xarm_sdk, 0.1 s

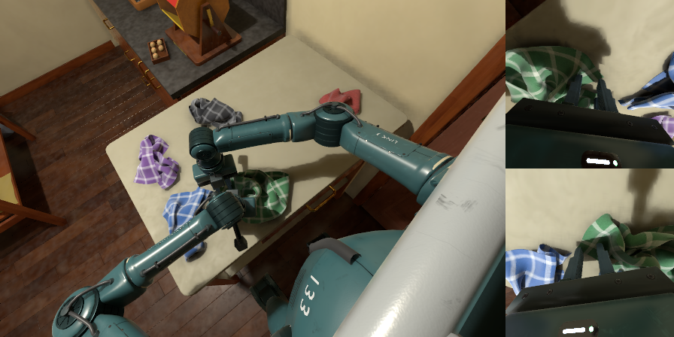R 452 66 845, -14 5 -99, -31 -95 0, 26. L 374 58 849, 27 -17 -95, 54 84 1, 29. Base. Camera 153 85 1505, 41 -17 -90, -56 -83 -9
right.set_servo_cartesian([451.7, 65.7, 844.7, -179.8, 8.4, -17.8])
right.set_gripper_position(199)
left.set_servo_cartesian([373.7, 58.4, 848.9, 179.7, 18.8, 147.1])
left.set_gripper_position(221)
base.move(0.0, 0.0, 0.0)

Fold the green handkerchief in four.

right.set_servo_cartesian([451.7, 65.7, 842.7, -179.8, 8.4, -17.8])
left.set_servo_cartesian([373.7, 58.4, 846.2, 179.7, 18.8, 147.1])
base.move(0.0, -0.1, 0.0)
